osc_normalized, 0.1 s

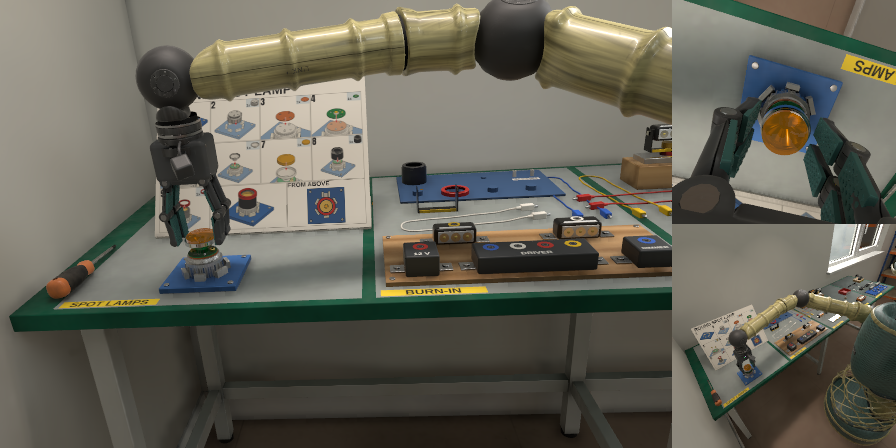R 830 238 82, 5 -4 -100, 63 78 0, 56. Base. Camera 62 479 367, 79 -51 -35, -56 -82 -7

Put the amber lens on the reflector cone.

[0.000, 0.000, 0.006, -0.003, -0.013, 0.014, -0.01, 0.000, 0.000, 0.000]
